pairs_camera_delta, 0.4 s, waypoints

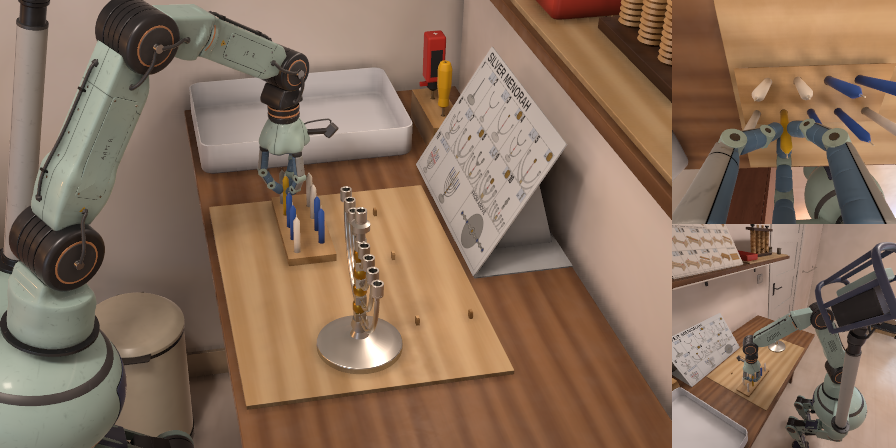R -97 -73 2162, 0 84 54, -35 50 -79, 7, tips 0 -10 146, 12 6 146, -9 6 146. Base. Camera 1201, 0 -84 -54

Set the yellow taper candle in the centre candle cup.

position x=+10 y=-63 z=-79 rotation rx=+0.1 ry=+0.1 rz=-0.1 grip=-7 thumb thumb_x=+0 thumb_y=+9 thumb_z=-5 index index_x=-12 index_y=-6 index_z=-7 middle middle_x=+12 middle_y=-7 middle_z=-8
